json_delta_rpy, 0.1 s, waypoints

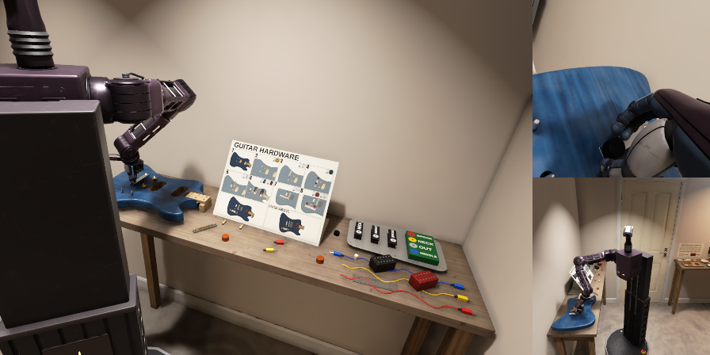R 474 -120 85, -1 -1 -100, 99 -10 -1, 29, tips 13 18 104, 20 60 106, 5 61 105, -9 34 55, -18 32 49. Base. Camera -713 -203 657, 83 -35 -44, -36 -93 7

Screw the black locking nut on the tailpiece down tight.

{"arm": {"position": {"x": 0.6, "y": -0.3, "z": 0.8}, "rotation": {"roll": 0.5, "pitch": -0.4, "yaw": 40.6}, "grip": 0.37, "thumb": {"thumb_x": 0.3, "thumb_y": -0.8, "thumb_z": 0.4}, "index": {"index_x": 0.0, "index_y": -0.1, "index_z": 0.0}, "middle": {"middle_x": 0.0, "middle_y": -0.1, "middle_z": 0.0}, "ring": {"ring_x": 0.0, "ring_y": -1.0, "ring_z": 0.7}, "little": {"little_x": 0.6, "little_y": -0.1, "little_z": -0.2}}, "base": {"forward": 0.0, "left": 0.2, "turn_left": 0.0}}
